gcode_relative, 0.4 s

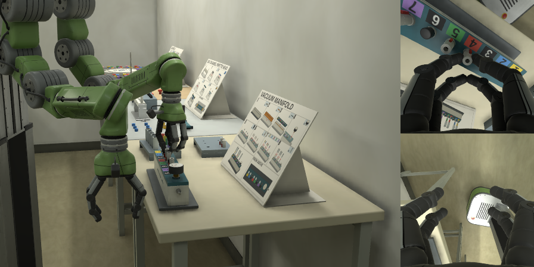R 367 -462 934, 0 0 -100, -96 -27 0, 68, tips 18 -42 146, 18 42 146, -18 42 146, -18 -42 147. L 438 -14 963, 0 0 -100, -71 70 0, 9, tips 18 12 146, 18 -12 147, -18 -7 144, -18 7 145. Base. Camera 634 -1548 1384, -7 97 -23, 100 7 0

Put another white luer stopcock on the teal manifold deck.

T1 G91 G1 X0.0 Y0.0 Z0.0 A0.0 B0.0 C0.0 S68.2
T2 G91 G1 X0.0 Y0.0 Z0.0 A0.0 B0.0 C0.0 S14.5
T2 M100 (thumb) 0.0 5.7 1.2
T2 M100 (index) 0.0 -8.8 2.2
T2 M100 (middle) 0.0 -5.5 1.3
T2 M100 (ring) 0.0 5.5 1.3
